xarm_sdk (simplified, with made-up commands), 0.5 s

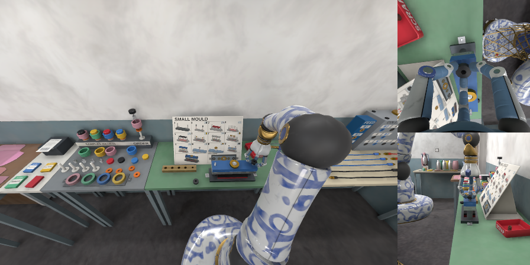R 425 -203 132, -1 0 -100, -73 68 1, 25, tips 0 -20 146, 16 11 146, -19 11 146. Base. Camera 24 141 702, 76 -9 -65, -11 -99 0
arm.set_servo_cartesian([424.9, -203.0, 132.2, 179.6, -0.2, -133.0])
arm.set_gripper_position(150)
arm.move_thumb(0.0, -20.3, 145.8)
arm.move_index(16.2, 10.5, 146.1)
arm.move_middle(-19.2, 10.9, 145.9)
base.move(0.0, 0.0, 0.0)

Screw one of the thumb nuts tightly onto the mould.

arm.set_servo_cartesian([424.3, -202.6, 128.5, 179.9, -0.4, -168.2])
arm.set_gripper_position(60)
arm.move_thumb(0.0, -6.7, 139.7)
arm.move_index(-0.4, 0.0, 136.0)
arm.move_middle(-1.2, 0.8, 136.7)
base.move(0.1, 0.0, 0.0)
